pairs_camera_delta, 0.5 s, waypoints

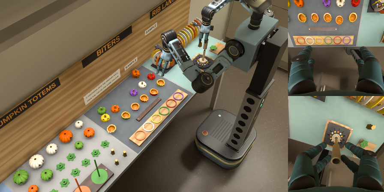R 427 -403 2061, 3 67 74, 33 -71 62, 44, tips 19 -30 131, 19 30 131, -19 19 130, -19 -18 130. L 137 -173 1713, 2 66 75, 64 -58 49, 112, tips 19 66 131, 19 -66 131, -19 -66 131, -19 66 131. Base. Camera 1514, -2 -66 -75

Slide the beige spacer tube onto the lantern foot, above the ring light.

R: position x=+1 y=+9 z=+12 rotation rx=+0.3 ry=-0.4 rz=+0.3 grip=-1 thumb thumb_x=+0 thumb_y=+0 thumb_z=+0 index index_x=+0 index_y=+0 index_z=+1 middle middle_x=+0 middle_y=-15 middle_z=-6 ring ring_x=+0 ring_y=+15 ring_z=-6 | L: position x=+0 y=+0 z=+0 | base forward=+0 left=+0 turn_left=+0.0
